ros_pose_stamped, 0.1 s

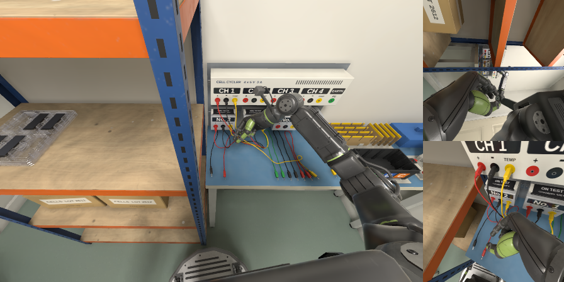R 498 -172 146, -35 65 -67, 89 1 -45, 7, tips 14 31 125, 16 63 125, 6 44 74, -10 40 66, -22 39 59. L 70 212 48, -6 -75 66, -96 22 15, 10, tips 15 -34 125, 21 -59 126, 4 -59 126, -13 -60 122, -28 -62 109. Base. Head -9 49. Camera 97 -12 610, 65 -10 -75, -15 -99 0
right_pose: {position: {x: 0.4980, y: -0.1725, z: 0.1458}, orientation: {x: -0.699, y: -0.590, z: -0.085, w: 0.395}}
right_gripper: {position: 0.0070}
right_thumb: {thumb_x: 0.0145, thumb_y: 0.0312, thumb_z: 0.1245}
right_index: {index_x: 0.0158, index_y: 0.0628, index_z: 0.1253}
right_middle: {middle_x: 0.0064, middle_y: 0.0437, middle_z: 0.0739}
right_ring: {ring_x: -0.0096, ring_y: 0.0399, ring_z: 0.0658}
right_little: {little_x: -0.0216, little_y: 0.0393, little_z: 0.0592}
left_pose: {position: {x: 0.0704, y: 0.2121, z: 0.0475}, orientation: {x: 0.307, y: -0.272, z: 0.546, w: 0.731}}
left_gripper: {position: 0.0100}
left_thumb: {thumb_x: 0.0151, thumb_y: -0.0341, thumb_z: 0.1246}
left_index: {index_x: 0.0210, index_y: -0.0589, index_z: 0.1256}
left_middle: {middle_x: 0.0041, middle_y: -0.0593, middle_z: 0.1256}
left_ring: {ring_x: -0.0125, ring_y: -0.0603, ring_z: 0.1218}
left_little: {little_x: -0.0276, little_y: -0.0618, little_z: 0.1094}
base: {forward: 0.0000, left: 0.0000, turn_left: 0.000}
head: {pan: -0.149, tilt: 0.848}

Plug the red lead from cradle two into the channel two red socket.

right_pose: {position: {x: 0.4823, y: -0.1616, z: 0.1237}, orientation: {x: -0.567, y: -0.733, z: -0.115, w: 0.359}}
right_gripper: {position: 0.0067}
right_thumb: {thumb_x: 0.0144, thumb_y: 0.0317, thumb_z: 0.1243}
right_index: {index_x: 0.0157, index_y: 0.0631, index_z: 0.1253}
right_middle: {middle_x: 0.0064, middle_y: 0.0433, middle_z: 0.0742}
right_ring: {ring_x: -0.0097, ring_y: 0.0400, ring_z: 0.0650}
right_little: {little_x: -0.0215, little_y: 0.0393, little_z: 0.0593}
left_pose: {position: {x: 0.0704, y: 0.2119, z: 0.0476}, orientation: {x: 0.307, y: -0.271, z: 0.546, w: 0.731}}
left_gripper: {position: 0.0098}
left_thumb: {thumb_x: 0.0152, thumb_y: -0.0342, thumb_z: 0.1246}
left_middle: {middle_x: 0.0041, middle_y: -0.0593, middle_z: 0.1257}
left_ring: {ring_x: -0.0125, ring_y: -0.0602, ring_z: 0.1219}
left_little: {little_x: -0.0275, little_y: -0.0614, little_z: 0.1094}
base: {forward: 0.0001, left: 0.0000, turn_left: 0.000}
